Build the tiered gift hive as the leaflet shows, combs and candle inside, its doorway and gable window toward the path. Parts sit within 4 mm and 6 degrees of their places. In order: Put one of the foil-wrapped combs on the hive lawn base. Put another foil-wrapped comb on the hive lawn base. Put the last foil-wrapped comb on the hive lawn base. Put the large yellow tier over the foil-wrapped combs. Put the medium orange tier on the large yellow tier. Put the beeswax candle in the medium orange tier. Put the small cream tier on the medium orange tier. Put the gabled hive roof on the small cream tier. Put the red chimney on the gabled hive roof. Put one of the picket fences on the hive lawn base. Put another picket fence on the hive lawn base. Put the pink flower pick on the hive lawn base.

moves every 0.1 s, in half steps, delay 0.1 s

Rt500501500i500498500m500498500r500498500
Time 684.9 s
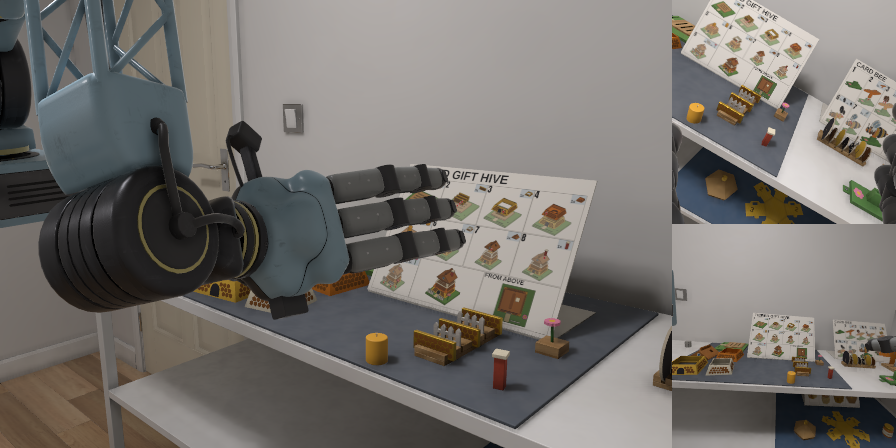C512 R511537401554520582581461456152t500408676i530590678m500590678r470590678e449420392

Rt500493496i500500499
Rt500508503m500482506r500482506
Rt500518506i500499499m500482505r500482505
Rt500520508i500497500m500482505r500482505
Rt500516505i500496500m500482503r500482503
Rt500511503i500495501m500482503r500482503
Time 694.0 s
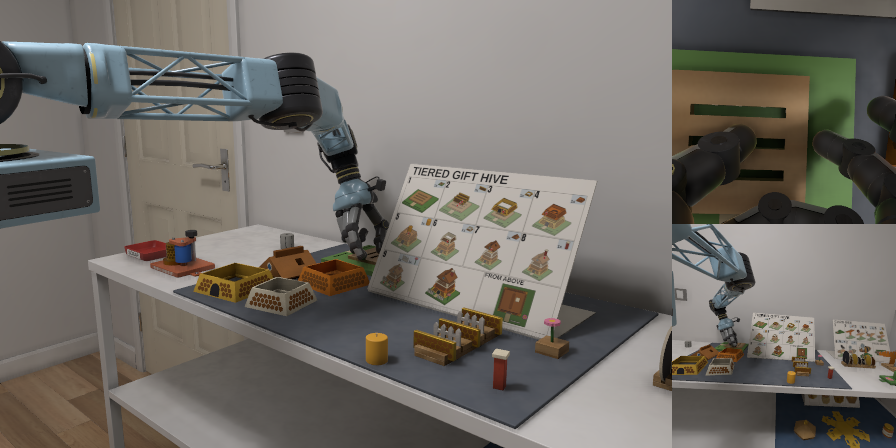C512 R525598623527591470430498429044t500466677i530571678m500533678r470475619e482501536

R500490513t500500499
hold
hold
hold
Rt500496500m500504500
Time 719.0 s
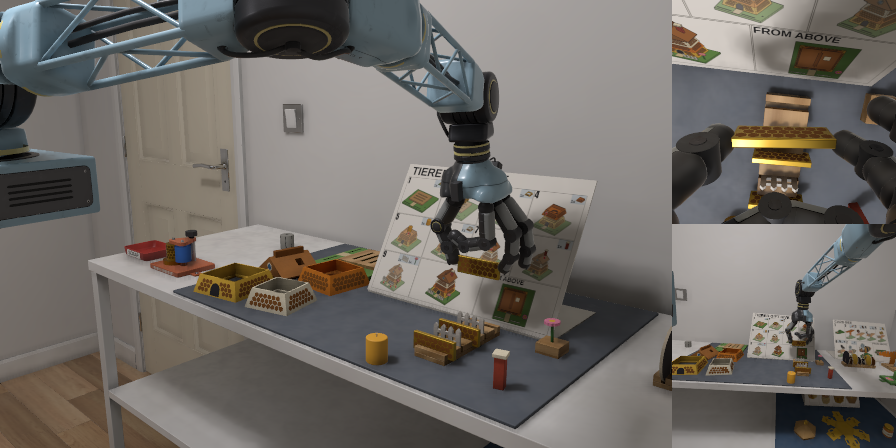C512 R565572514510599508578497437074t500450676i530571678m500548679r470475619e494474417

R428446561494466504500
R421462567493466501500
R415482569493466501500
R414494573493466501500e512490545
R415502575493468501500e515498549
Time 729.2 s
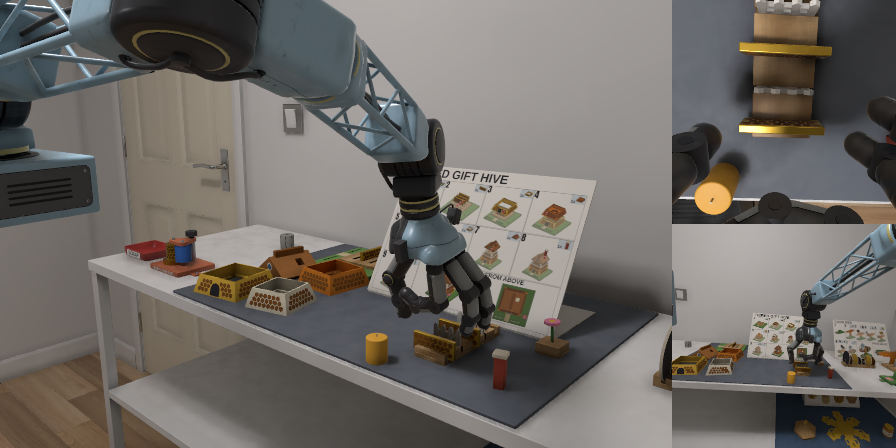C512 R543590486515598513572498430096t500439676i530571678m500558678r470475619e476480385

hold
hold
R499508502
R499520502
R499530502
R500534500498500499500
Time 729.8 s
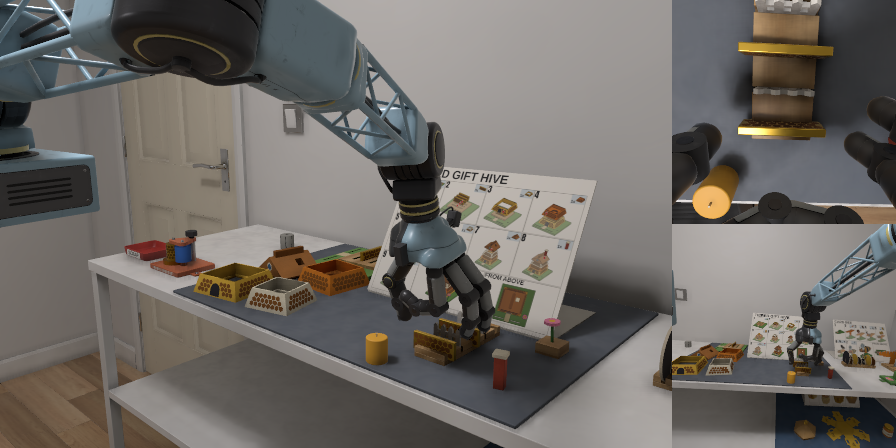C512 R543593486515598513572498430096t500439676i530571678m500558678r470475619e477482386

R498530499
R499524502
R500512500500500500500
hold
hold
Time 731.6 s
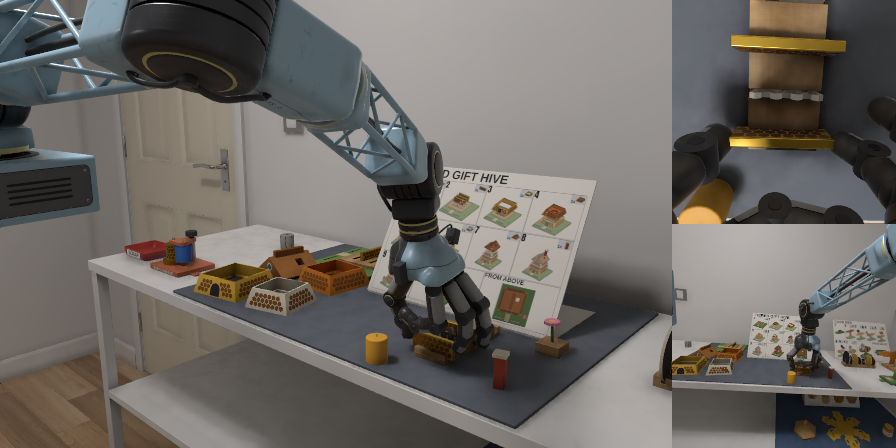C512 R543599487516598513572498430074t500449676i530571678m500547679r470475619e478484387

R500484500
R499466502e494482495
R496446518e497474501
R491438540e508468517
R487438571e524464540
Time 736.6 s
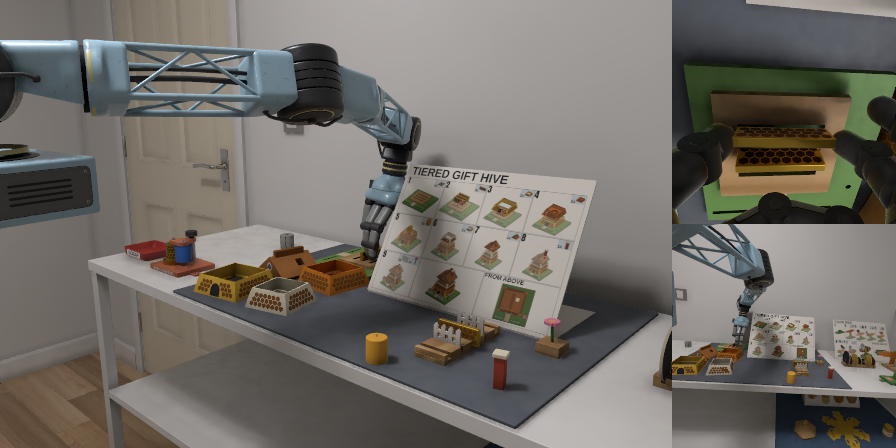C512 R532596618485599498433489427074t500451676i530571678m500548680r470475619e492499519

hold
R502500501497500497500
R499500502494500493500
R495502506490500489500
R492504507488502483500
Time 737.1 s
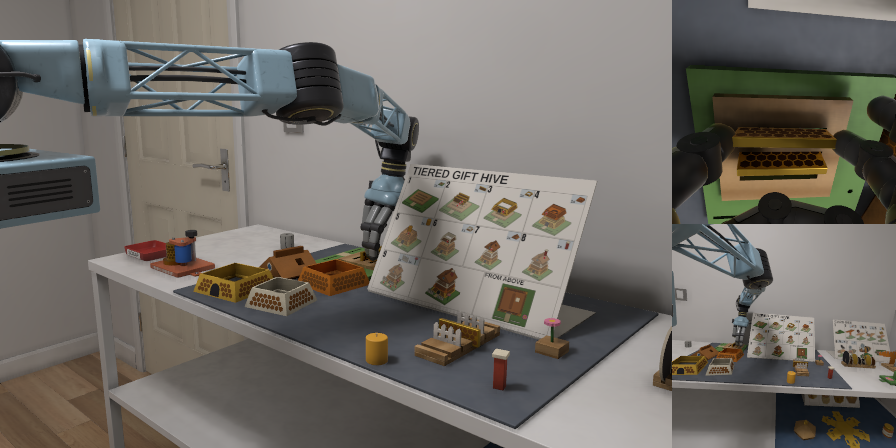C512 R532596619489599495433489427074t500451676i530571678m500548680r470475619e491498521

R490506507486502478500
R489506504487502476500
R489508506488500474500
R489506504488500474500e487488523
R492504503e491496516
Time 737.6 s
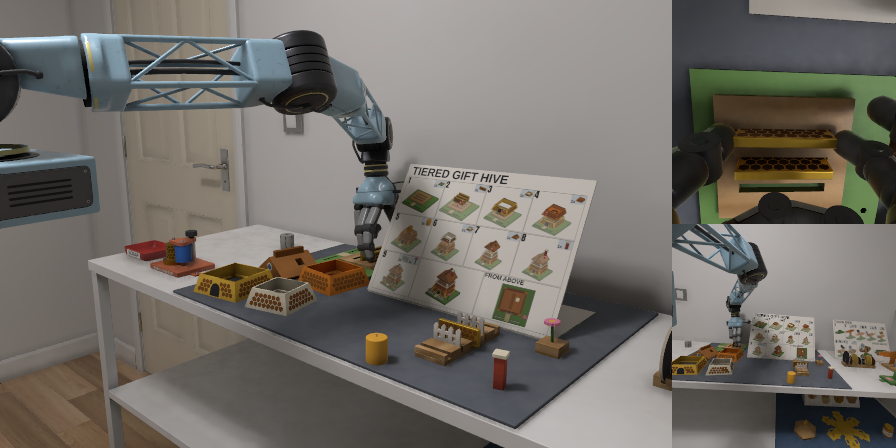C512 R530598620507599485430494429074t500451676i530571678m500549680r470475619e489494526

R497502501496500494500
hold
hold
R500500500t500487500m500509500
Rt500476499m500516500
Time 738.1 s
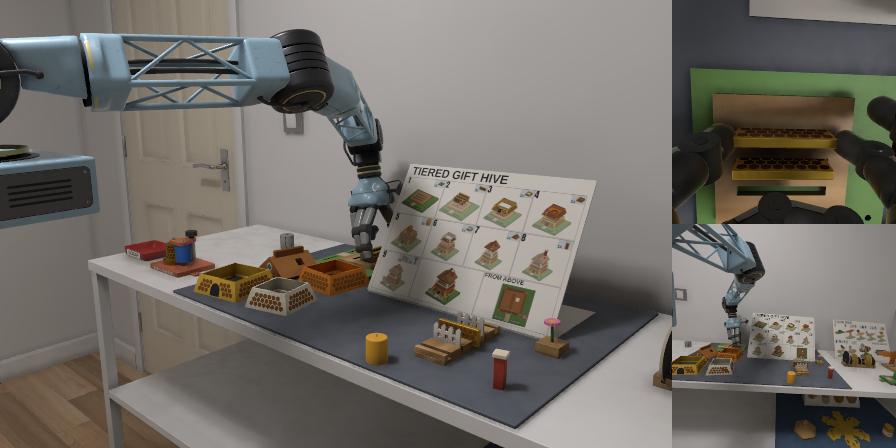C512 R529598620512598482430495429075t500451676i530571678m500549680r470475619e487493529

Rt500472497m500517499
Rt500482498m500511499
Rt500501500m500500499
Rt500510501m500495499
hold
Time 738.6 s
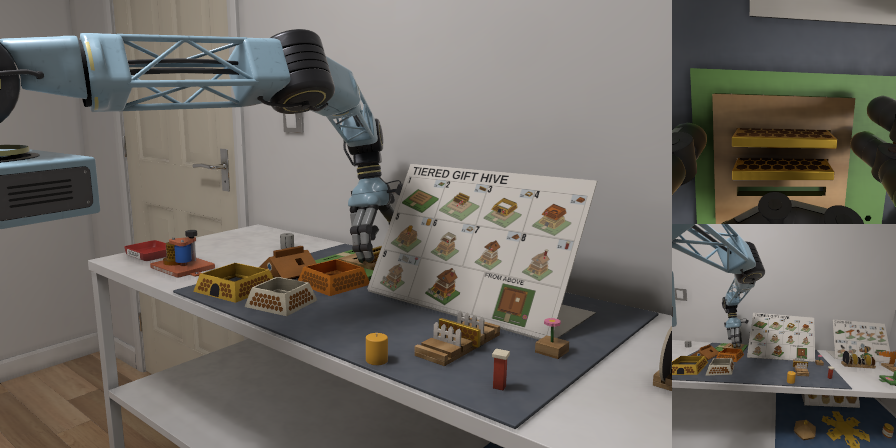C512 R530598620512598482430495429110t500429675i530571678m500563679r470475619e487494529

Rt500507501
Rm500498500
Rm500499500
hold
Rt500501500
R500496500
R500480500
R498456499
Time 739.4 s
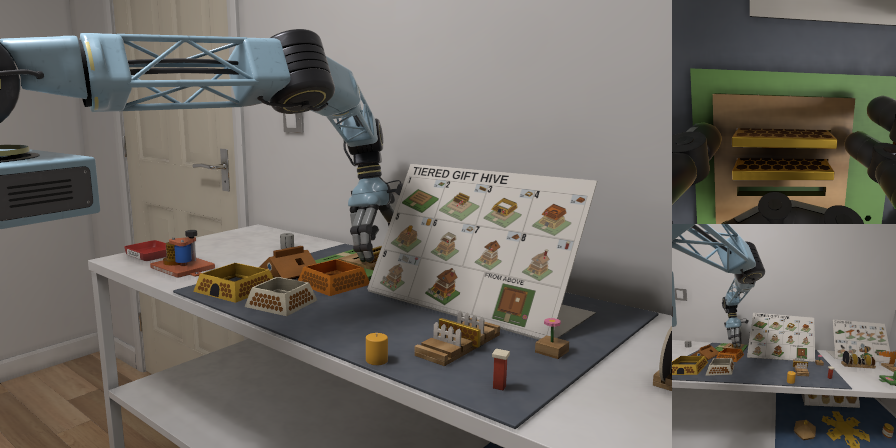C512 R530598620512598482430495429097t500439676i530571678m500559678r470475619e487493529

R498426495500494500500
R498406490500488500500
R498392481502480501500
R495390473501474503500
R492396455501470503500
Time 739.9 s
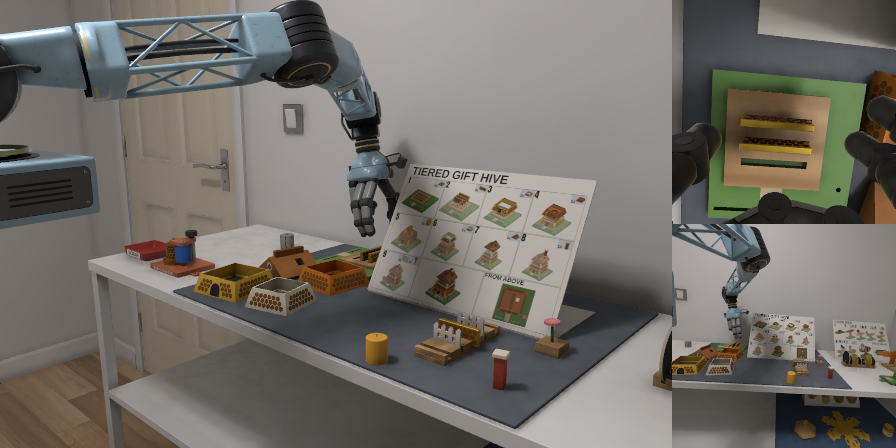C512 R529579618514598484436496423097t500439676i530571678m500559678r470475619e490480523

R488408440499466502500
R485432418499466502500
R482456401501466503500e528446383
R482484391500466504500e527464374
R485502385500464504500e522474376
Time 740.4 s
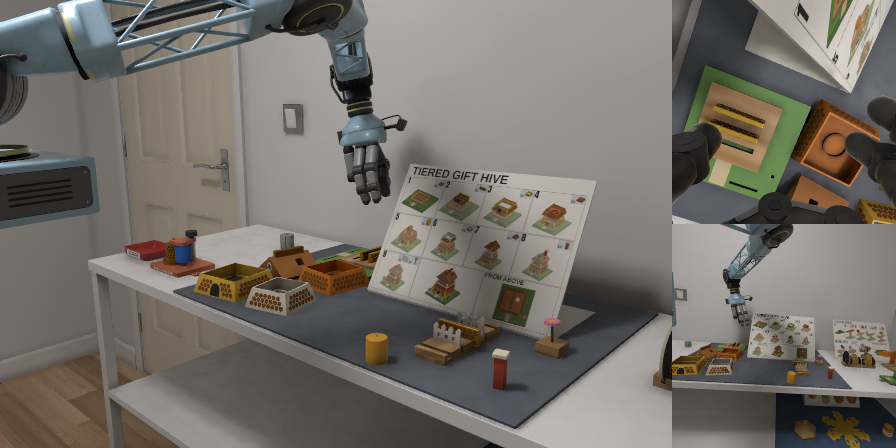C512 R526559602518598489461497408097t500439676i530571678m500559678r470475619e495461499

R491514386498466504500e515480381
R500516385498466504500e511486380
R512516387500466504500e507492380
R521514387500466504500e502498380
R528514387500466504500
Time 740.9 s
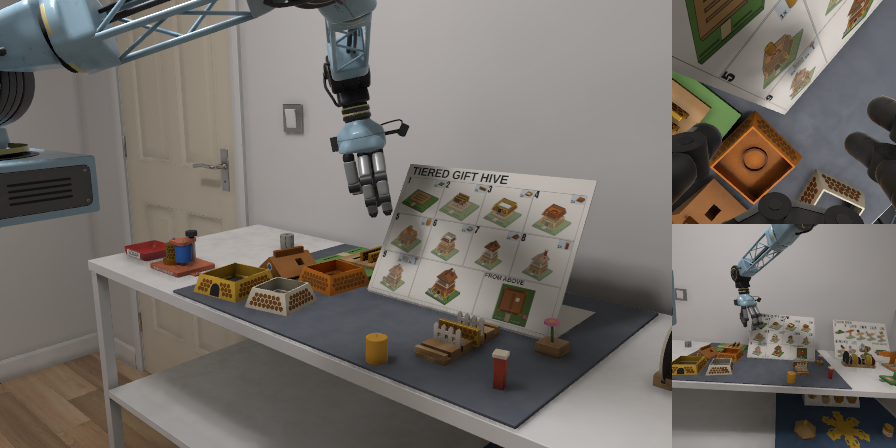C512 R525561570518598496494497400097t500439676i530571678m500559678r470475619e499455462

R533514390501466503500
R540514393499466502500
R542512394499466502500e486512397
R545512397498466504500e483518398
R548512395501466503500e480522400
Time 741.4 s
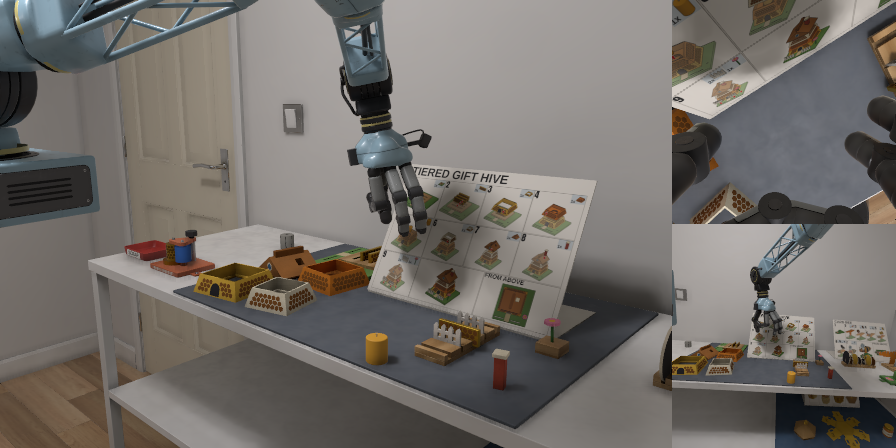C512 R534565542517599501525497403097t500439676i530571678m500559678r470475619e496457434

R551510398499466502500e476520408
R551512398499466502500
R552514401499466502500
R552522401499466502500
R547538407499468502500
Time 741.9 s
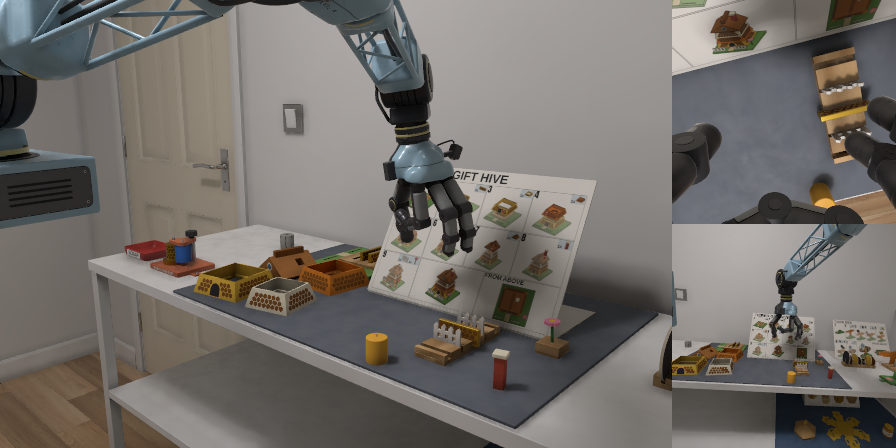C512 R546567519514599505551497414097t500439676i530571678m500559678r470475619e490462415

R542558418499470502500e487554446
R531578442499476502500e497564463
R519588463500482500500
R508578482498490499500
R503554493499496497500
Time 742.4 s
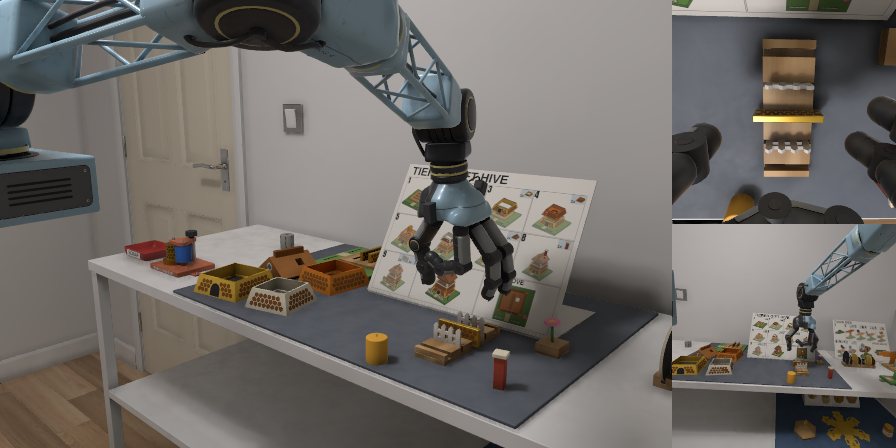C512 R555583501511599509570499429097t500439676i530571678m500559678r470475619e488475404

R500528500
hold
hold
hold
hold
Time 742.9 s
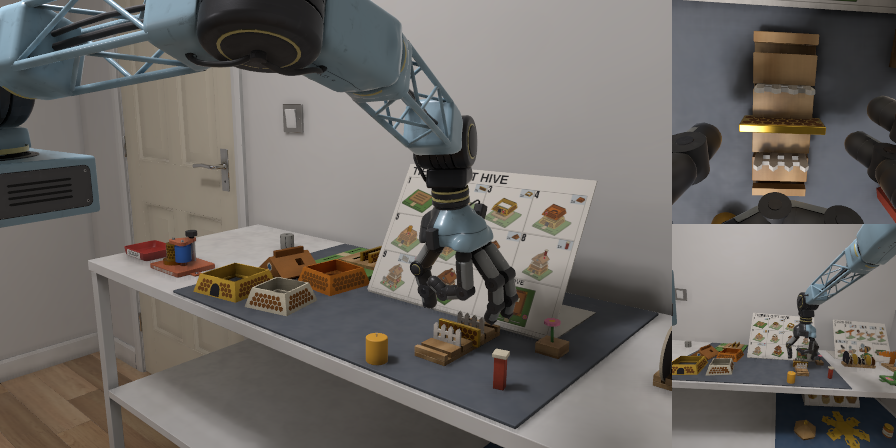C512 R556591500512599508572498430097t500439676i530571678m500559678r470475619e489479404

R500516500
R501532498502500501500
R501542498
R501536498
R499522502
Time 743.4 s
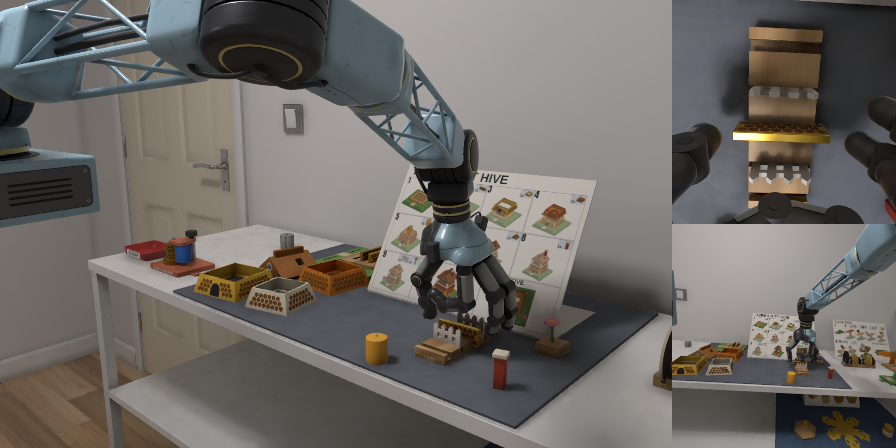C512 R556597499511599509572499430097t500439676i530571678m500559678r470475619e490482404

Re502512501
hold
hold
Rt500510500m500490500
Rm500483500
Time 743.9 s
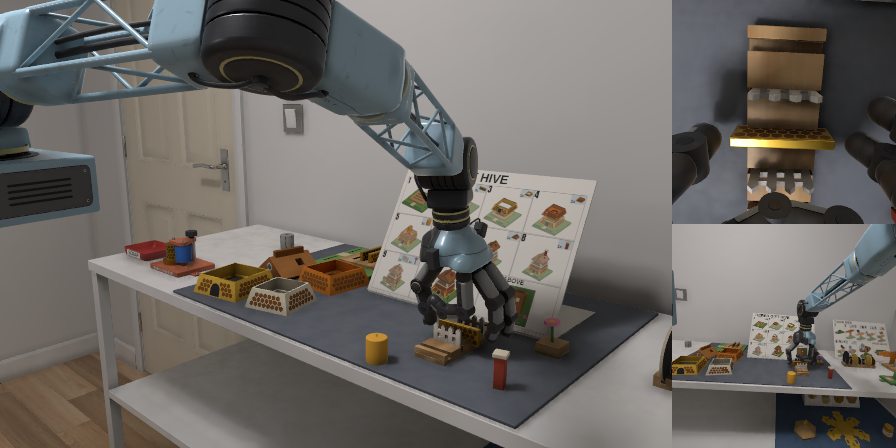C512 R556599500511599509572498430094t500440676i530571678m500557678r470475619e490484405

Rt500509500m500484500
Rm500487500
Rt500504500m500487499
Rt500507500m500484498
Rt500510500m500483498
Rt500513500
Rt500516499
Rt500518498
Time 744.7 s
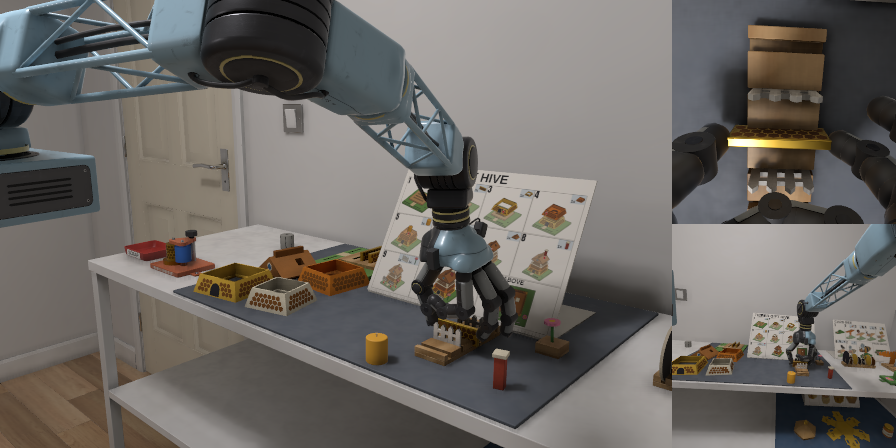C512 R556599500511599509572498430074t500447676i530571678m500545679r470475619e490484405

hold
hold
R500484500
R500462500
R496436505499498502500
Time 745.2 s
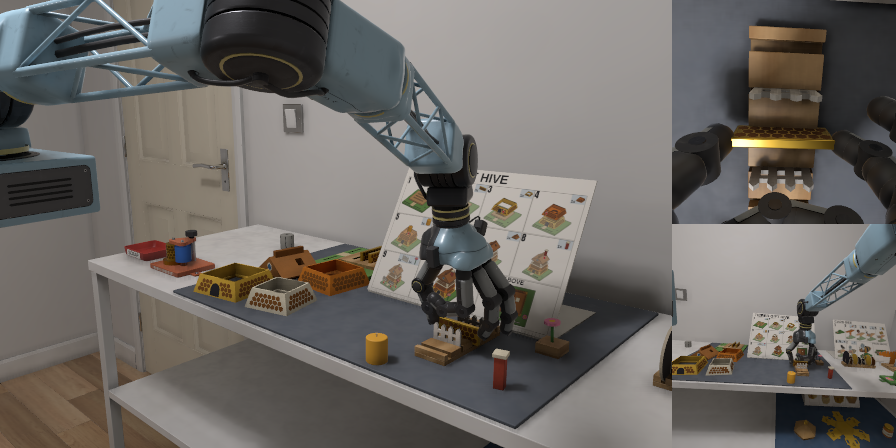C512 R556595500511599509572498430074t500450676i530571678m500547679r470475619e489482404

R485420513499494502500
R468418531497486501500e495452506
R451426550495478502500e501456518
R436450567494472504500e511468534
R427470577494468504500e518478543
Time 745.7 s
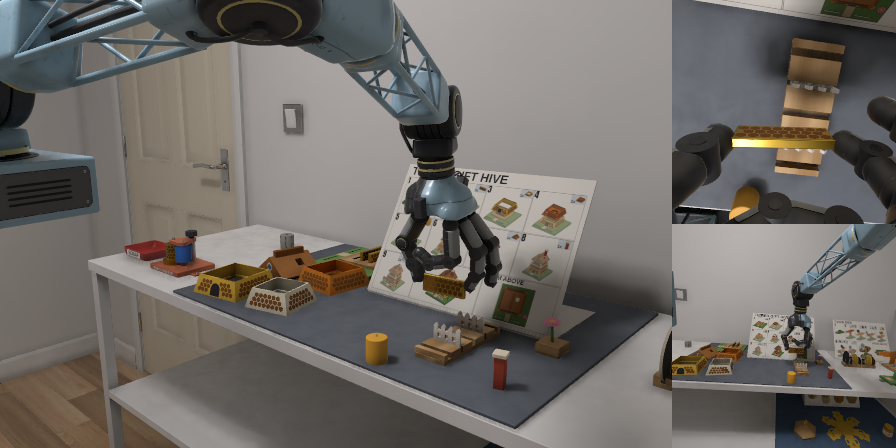C512 R547577509509599508581497441074t500450676i530571678m500547679r470475619e489471407

R423486581494466504500
R424490584494466504500
R425492587494466504500
R429492588493468501500e526496569
R432490590493468501500
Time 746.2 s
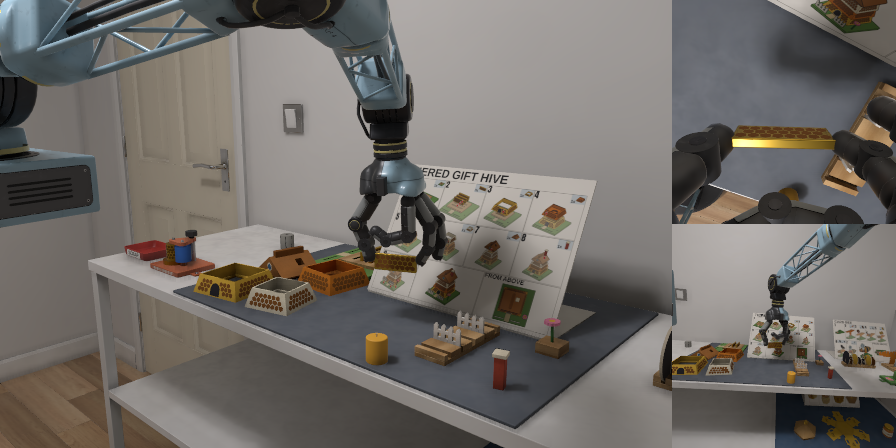C512 R527574530506600504595496468074t500450676i530571678m500547679r470475619e495467422

R435492593493466501500
R440490596493466501500
R446490598493466501500
R451490601496468500500e518506599
R456492605496468500500e516510604
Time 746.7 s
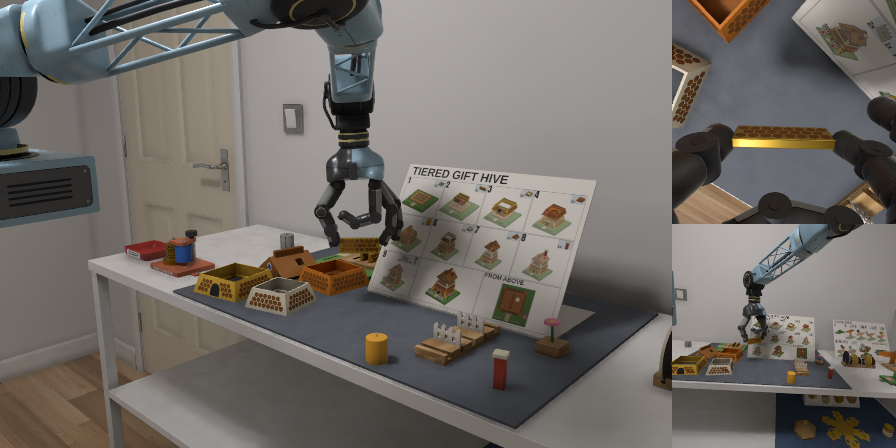C512 R513572555505600499600495497074t500450676i530571678m500547679r470475619e501466446

R464490607495466497500e512510609
R473488611495466497500e507510613
R482490611495466497500
R493490611495468497500
R505490613495468496500
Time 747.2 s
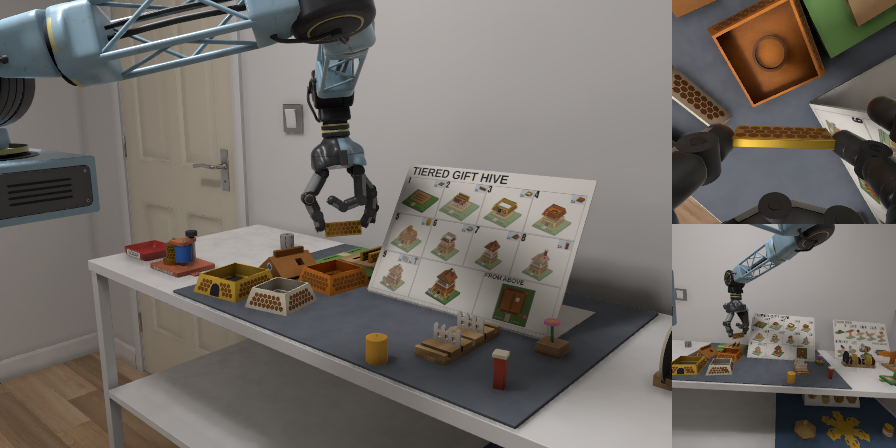C512 R507570583507600495596495527074t500450676i530571678m500547679r470475619e502469475

R514490612495466496500
R522492609496466494500
R527494609496466494500e479526603
R529502608496468494500
R531516605499468493500
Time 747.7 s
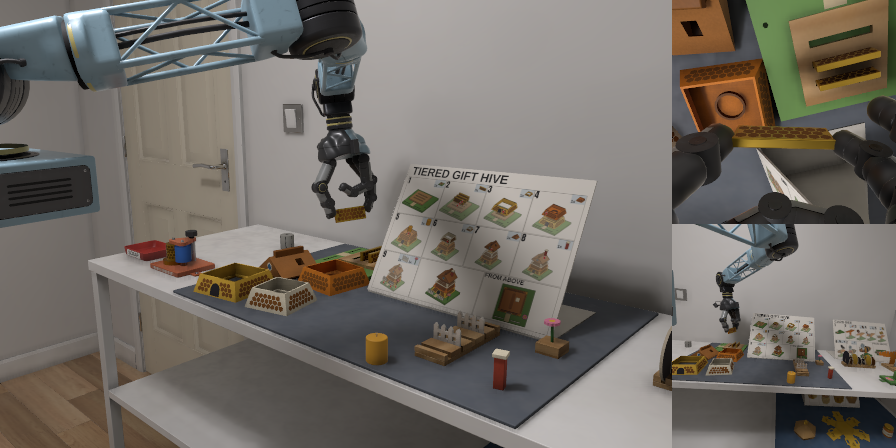C512 R513568611511599493584494554074t500450676i530571678m500547679r470475619e497474504

R527542594499468493500
R523564579499470493500
R518586557499476493500
R513590534501482494500
R507578514
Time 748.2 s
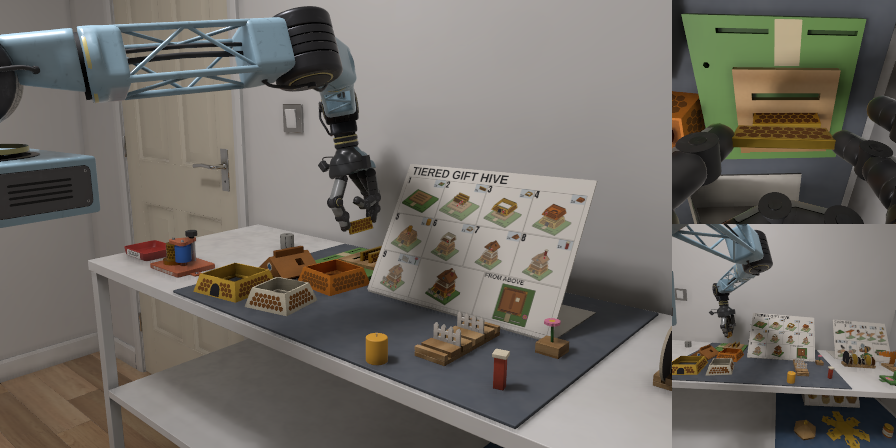C512 R518585629516598494568493573074t500450676i530571678m500547679r470475619e490487523

R503556503
R503530499
hold
hold
hold
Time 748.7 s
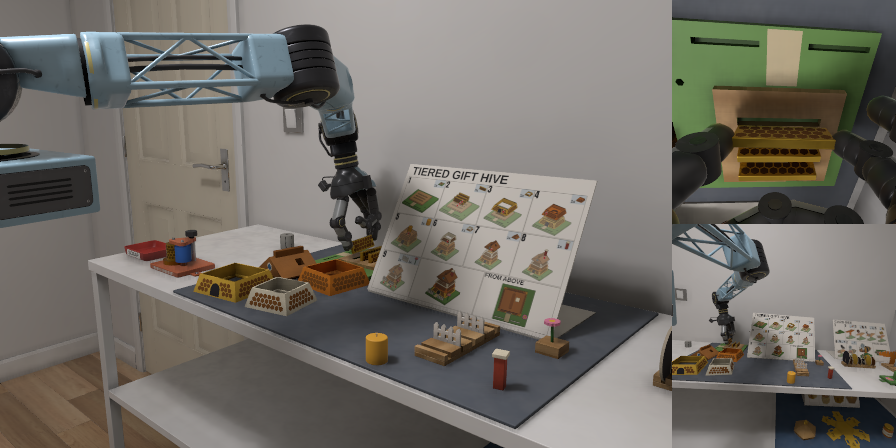C512 R518592630518598495567492573074t500450676i530571678m500547679r470475619e490491524

R499502497501498498500
R500506496502498496500
R500508496
R500510500
R499510502
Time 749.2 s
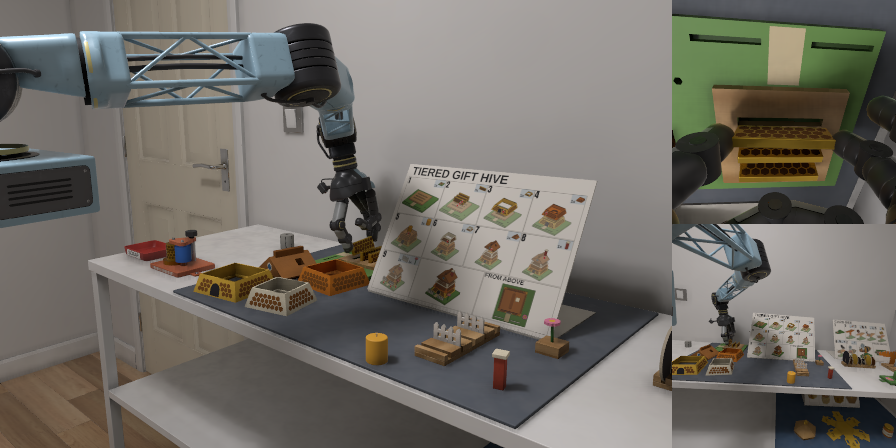C512 R518594629519598496567490574074t500450676i530571678m500547679r470475619e490491523

R500508500
R500504500
R498504499
hold
R496502498
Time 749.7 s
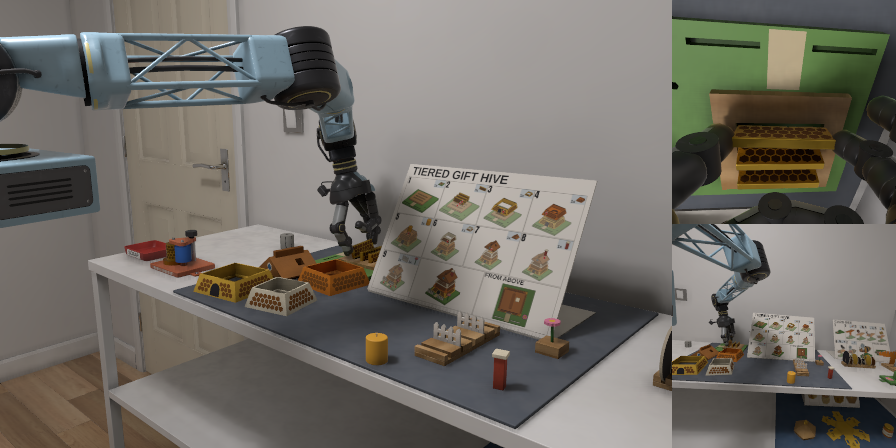C512 R518595630519598496567490574074t500450676i530571678m500547679r470475619e490492523

R498500499504500502500
R501502498506500505500
R505502494509502513500
R508504493513502519500
R512504492514500522500
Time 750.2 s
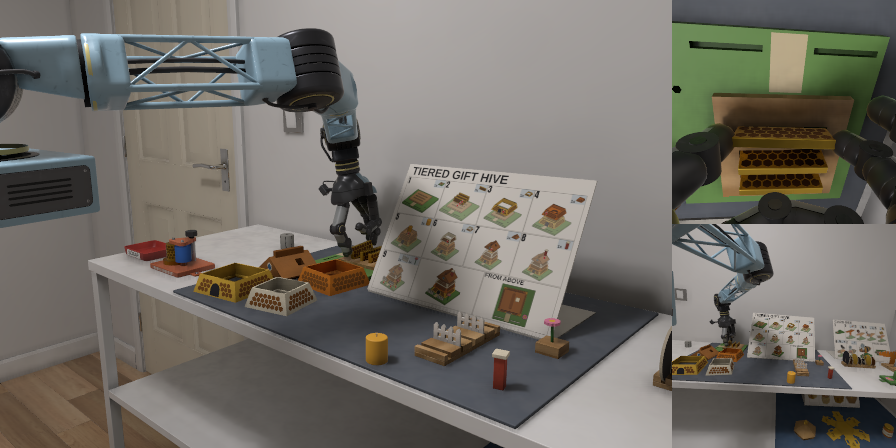C512 R518596629512599502568490573074t500450676i530571678m500548679r470475619e493495518

R511506494513500524500
R511508494512502526500
R509510495512502526500
R508504497509500515500
hold
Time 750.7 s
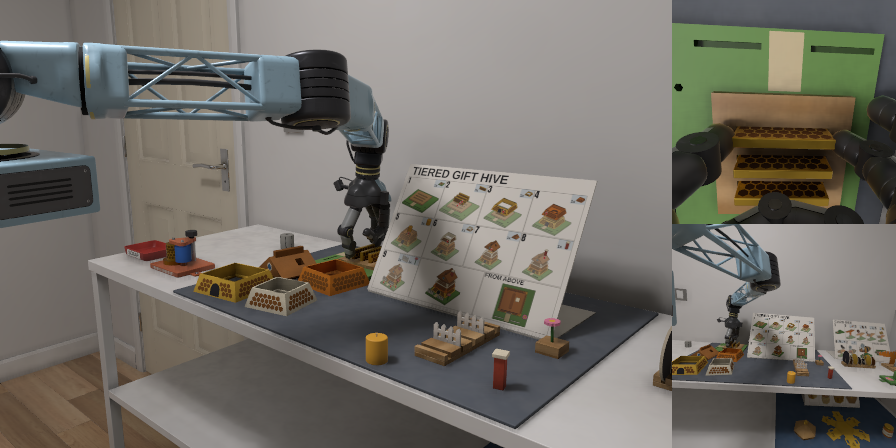C512 R520598628493599512570496571074t500450676i530571678m500548679r470475619e496502512

R499498502502500501500
hold
R501500498t500488500i500505501m500512500
Rt500478499i500504501m500517500
Rt500474497i500504501m500517500
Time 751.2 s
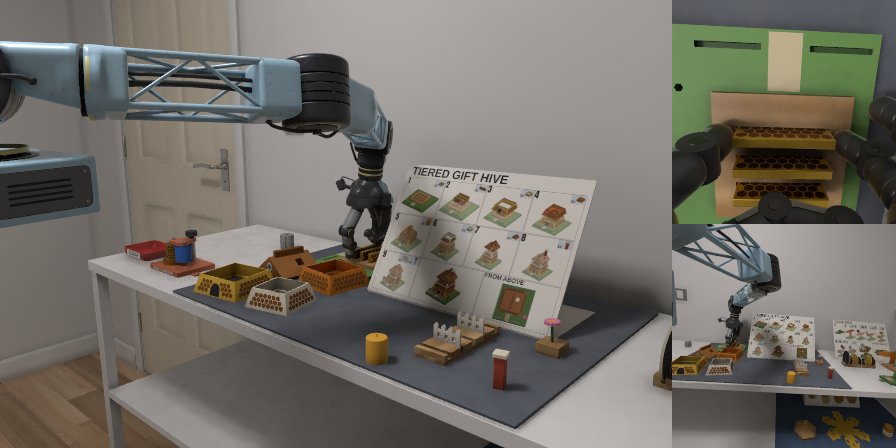C512 R520598628492599513570496572088t500443676i530575679m500555680r470475619e496503511

Rt500479497i500505500m500517498
Rt500489500i500505500m500514498
Rt500496502i500506500m500511499
Rt500498502i500506499m500507499
Rt500496501i500506499m500503500
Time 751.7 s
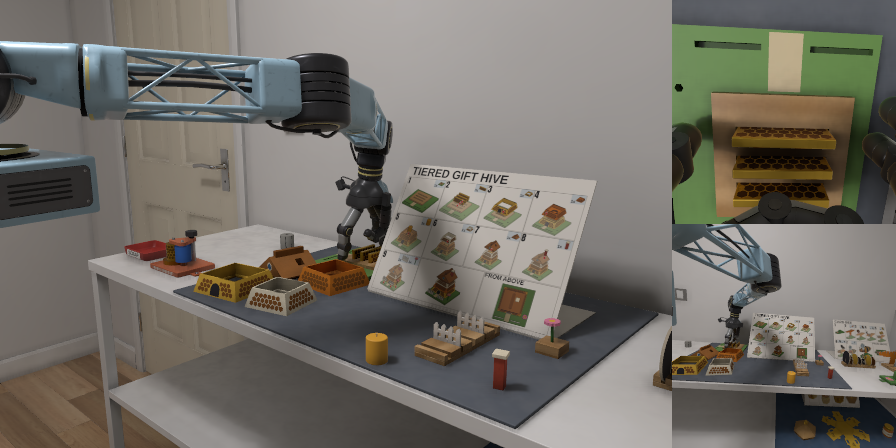C512 R521598628492599513570496572128t500424675i530582679m500575678r470475619e496503511

Rt500494500
Rt500495500m500501500
hold
Ri500501500
hold
R500496500
R498480499
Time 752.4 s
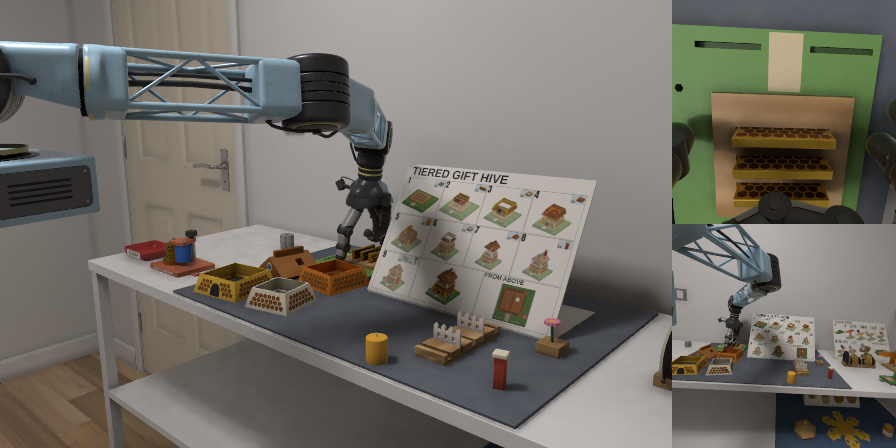C512 R521598628492599513570496572135t500418676i530587678m500576678r470475619e496503511

R494462493e507484485
R477452469500498500500
R455456444501496503500
R438468425
R431482415502496505500
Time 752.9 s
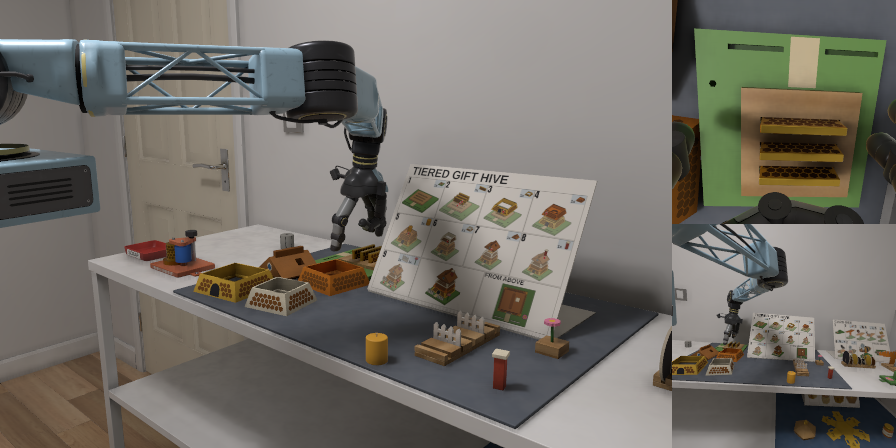C512 R514589621492599514569496573135t500418676i530587678m500576678r470475619e501496498

R427492416501494507500
R424496417501492507500e517496411
R420496421501494507500
R416498424501494507500
R411496430501494507500
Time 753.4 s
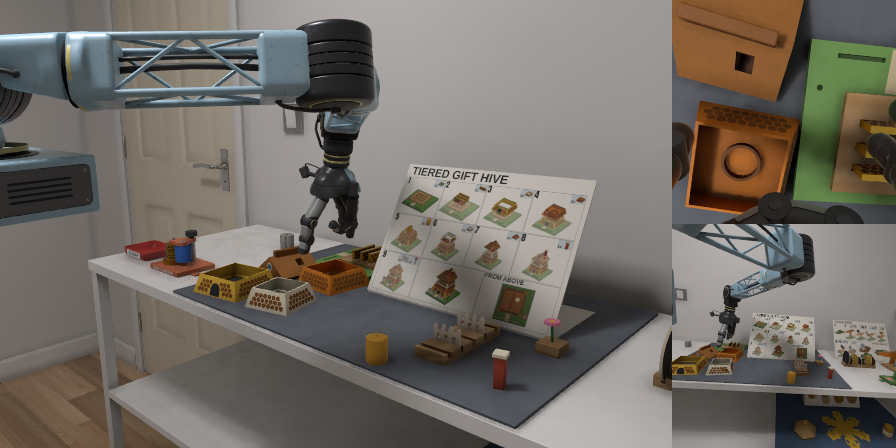C512 R495586600488598516566496575135t500418676i530587678m500576678r470475619e505492475

R406496437501494507500
R402496446501494507500e502498453
R398496453501494507500e501504465
R396496463501494507500
R393498470501494507500
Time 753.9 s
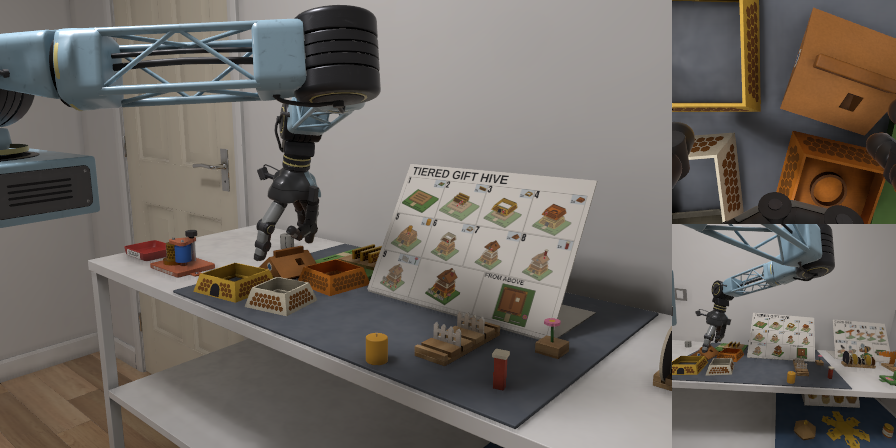C512 R470585586483597517562497578135t500418676i530587678m500576678r470475619e505490464

R395506476501494507500
R404516478e500518509
R436526486500496504500e501526507
R466532493
R487522499
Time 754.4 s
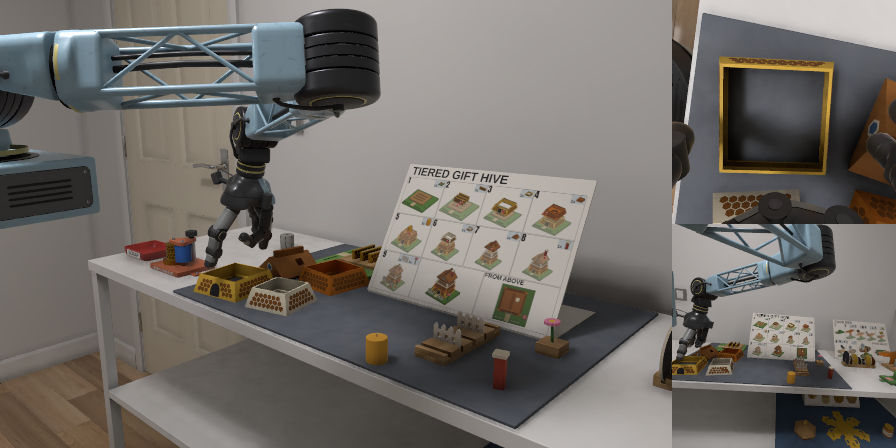C512 R449587581480596517559498581135t500418676i530587678m500576678r470475619e505492465

R496510500
R500500500
hold
R502502501t500498500
R502516501
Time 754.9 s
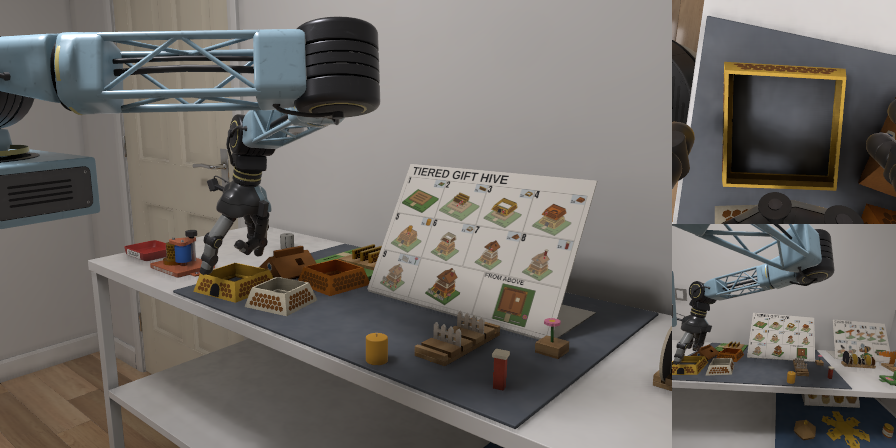C512 R447590581479596517559499581136t500417676i530587678m500576678r470475619e505494466

R499532502
R499540502500502500500
R500538500
R500524500
hold
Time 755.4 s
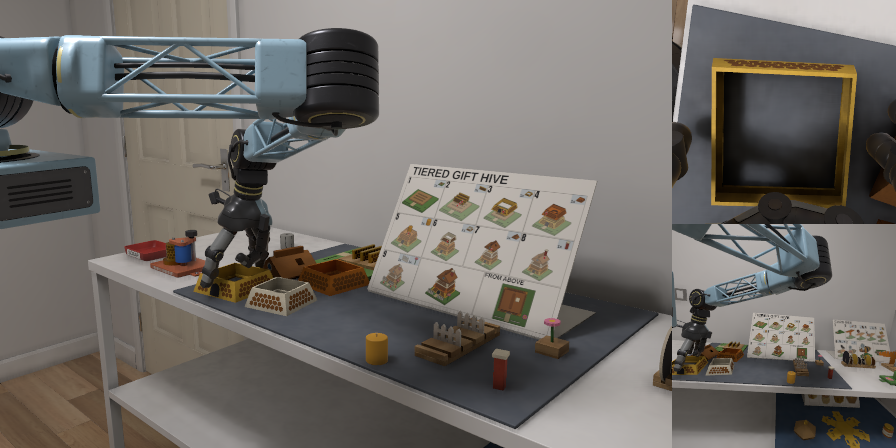C512 R447599581479596517559499581138t500416675i530587678m500576678r470475619e505499467

R500500500
hold
Rt500507501m500494501
Rm500492502
hold
Rt500506500m500493501
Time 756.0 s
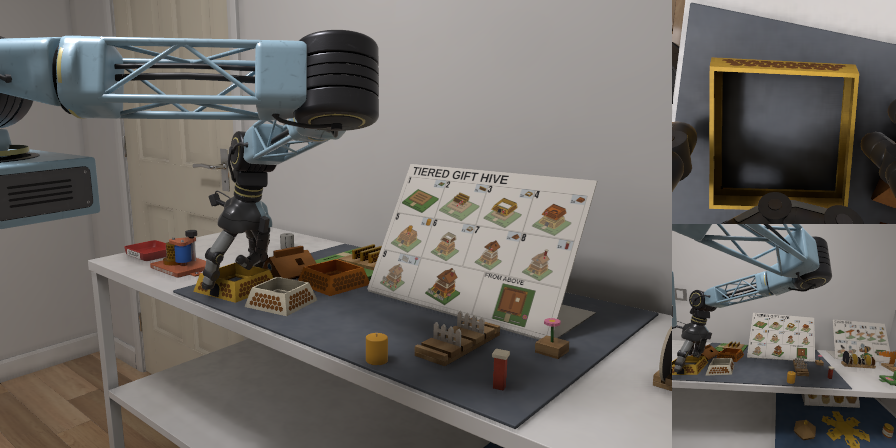C512 R447599581479596517559499580126t500421676i530587678m500570680r470475619e505499467

Rt500506500
Rt500506500m500496500
Rt500506500m500496500
Rt500506500
Rm500497500
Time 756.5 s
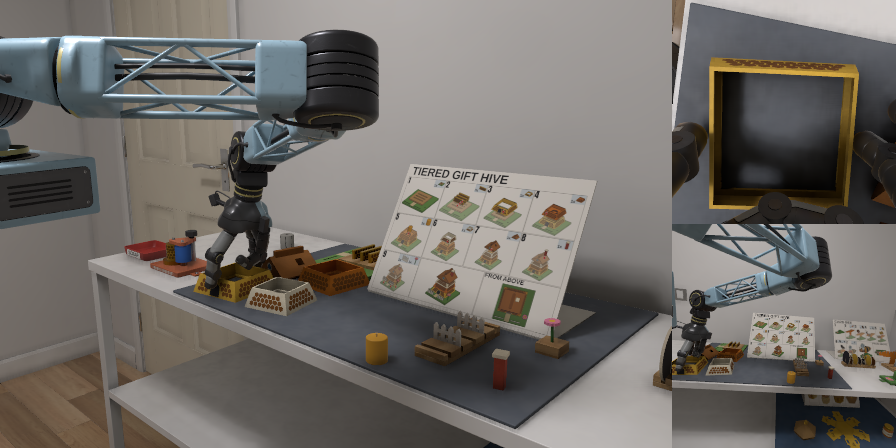C512 R447599581479596517559499580112t500429676i530587678m500564680r470475619e505499467

Rm500497500
Rt500503500
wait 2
R500480500e500496496
R502460501500502500500t500501500
R505436503500512500500
